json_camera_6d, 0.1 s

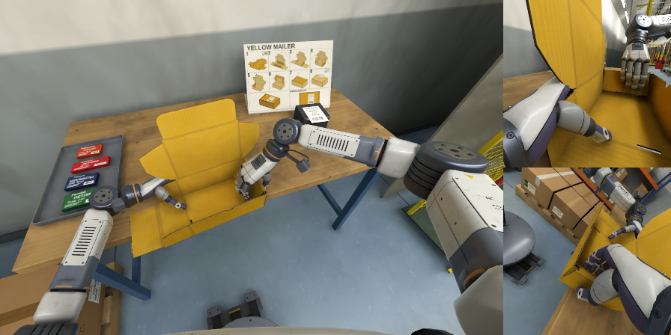R 12 77 650, -1 66 75, -90 32 -29, 37, tips 16 23 124, 21 75 125, 4 76 125, -12 74 122, -27 74 109. L -208 76 667, 79 39 47, -35 92 -17, 87, tips 30 4 123, 21 -98 125, 4 -98 125, -12 -98 122, -28 -97 106. Base. Head -2 49. Camera 581, 0 -66 -75
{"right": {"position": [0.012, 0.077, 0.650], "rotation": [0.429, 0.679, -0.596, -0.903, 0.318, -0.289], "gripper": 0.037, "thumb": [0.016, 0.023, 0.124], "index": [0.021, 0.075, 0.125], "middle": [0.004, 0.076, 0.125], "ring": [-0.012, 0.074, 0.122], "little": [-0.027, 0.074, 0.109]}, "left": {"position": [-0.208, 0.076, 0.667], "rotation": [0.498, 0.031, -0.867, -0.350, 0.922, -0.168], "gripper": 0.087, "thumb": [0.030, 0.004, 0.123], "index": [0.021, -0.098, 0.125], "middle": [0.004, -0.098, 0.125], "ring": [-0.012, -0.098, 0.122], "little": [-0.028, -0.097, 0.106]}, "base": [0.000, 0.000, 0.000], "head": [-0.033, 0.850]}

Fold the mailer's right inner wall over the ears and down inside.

{"right": {"position": [0.014, 0.081, 0.659], "rotation": [0.429, 0.679, -0.596, -0.903, 0.320, -0.286], "gripper": 0.027, "thumb": [0.015, 0.031, 0.123], "index": [0.021, 0.069, 0.124], "middle": [0.004, 0.074, 0.125], "ring": [-0.012, 0.072, 0.121], "little": [-0.027, 0.072, 0.109]}, "left": {"position": [-0.207, 0.083, 0.674], "rotation": [0.499, 0.052, -0.865, -0.357, 0.922, -0.150], "gripper": 0.096, "thumb": [0.013, 0.016, 0.119], "index": [0.022, -0.097, 0.125], "middle": [0.004, -0.098, 0.125], "ring": [-0.012, -0.099, 0.122], "little": [-0.028, -0.099, 0.105]}, "base": [0.000, 0.000, 0.000], "head": [-0.033, 0.849]}
